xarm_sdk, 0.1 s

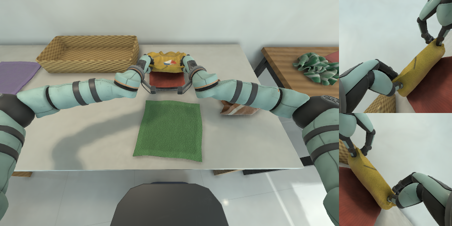R 659 -61 100, 63 16 -76, 74 19 65, 1, tips 16 33 104, 17 48 106, 4 45 105. L 658 82 102, 63 -15 -76, -74 18 -65, 1, tips 15 -35 103, 18 -49 105, 4 -48 106. Base. Head 0 45. Camera 201 0 467, 51 0 -86, 0 -100 0
right.set_servo_cartesian([659.3, -61.0, 99.7, 139.5, 0.2, 104.2])
right.set_gripper_position(9)
right.move_thumb(15.5, 33.4, 103.8)
right.move_index(17.5, 48.5, 106.0)
right.move_middle(3.6, 45.3, 104.8)
left.set_servo_cartesian([658.4, 81.5, 101.7, -139.8, 0.1, -103.7])
left.set_gripper_position(14)
left.move_thumb(14.5, -34.9, 102.5)
left.move_index(17.7, -49.2, 105.5)
left.move_middle(4.2, -48.3, 105.7)
base.move(0.0, 0.0, 0.0)
head.move(-0.1, 44.7)

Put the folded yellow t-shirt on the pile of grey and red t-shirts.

right.set_servo_cartesian([644.2, -60.9, 84.1, 139.6, 0.2, 104.2])
right.set_gripper_position(0)
right.move_thumb(21.3, 77.1, 70.1)
right.move_index(15.4, 14.1, 83.8)
right.move_middle(4.4, 28.9, 94.6)
left.set_servo_cartesian([643.4, 80.6, 86.1, -139.9, 0.0, -103.8])
left.set_gripper_position(0)
left.move_thumb(20.4, -74.8, 71.9)
left.move_index(15.7, -16.3, 84.8)
left.move_middle(4.1, -29.8, 95.0)
base.move(-0.1, 0.0, 0.0)
head.move(0.1, 44.6)
